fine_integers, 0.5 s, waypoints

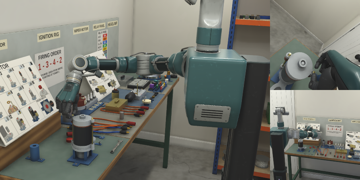R 548 -150 176, -1 -1 -100, 13 99 -1, 6, tips 18 31 107, 18 62 108, 7 43 74, -10 41 65, -22 40 59. Base. Camera 158 1017 656, 11 -95 -28, -99 -13 4
54783,-15044,17576,-1995,-31278,112,644,1785,3145,10682,1797,6241,10824,662,4336,7401,-969,4060,6547,-2155,3969,5918,0,0,0

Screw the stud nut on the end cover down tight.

54461,-14705,17571,11377,-29208,7,653,1793,3117,10678,1844,6251,10822,660,4342,7417,-972,4045,6546,-2092,3923,5977,1,3,2
